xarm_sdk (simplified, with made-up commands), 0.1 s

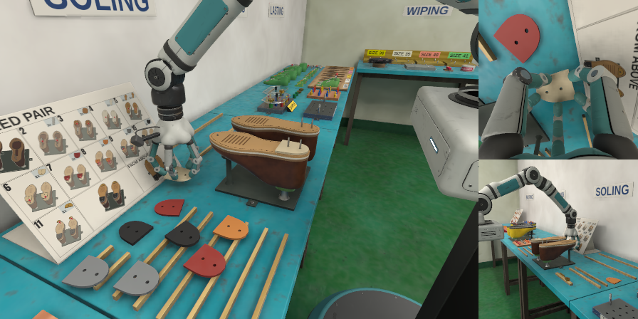R 694 85 850, 1 0 -100, 32 -95 0, 52, tips 0 -31 146, 37 -11 146, 23 29 146, -20 27 146, -39 -13 146. Base. Camera 293 574 1209, 36 -80 -48, -92 -40 -1
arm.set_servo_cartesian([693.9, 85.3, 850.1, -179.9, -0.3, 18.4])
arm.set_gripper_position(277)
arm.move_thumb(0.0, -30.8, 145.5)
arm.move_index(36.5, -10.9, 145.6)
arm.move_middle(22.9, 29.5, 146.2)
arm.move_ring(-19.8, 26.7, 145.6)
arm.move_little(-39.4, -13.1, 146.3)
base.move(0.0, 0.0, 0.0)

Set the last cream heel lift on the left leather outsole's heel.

arm.set_servo_cartesian([686.6, 81.4, 891.3, -179.9, -0.3, 18.4])
arm.set_gripper_position(197)
arm.move_thumb(0.0, -29.1, 144.9)
arm.move_index(33.8, -11.4, 145.3)
arm.move_middle(19.4, 27.0, 145.2)
arm.move_ring(-18.4, 24.7, 145.1)
arm.move_little(-35.8, -11.6, 144.6)
base.move(0.1, -0.2, 0.0)
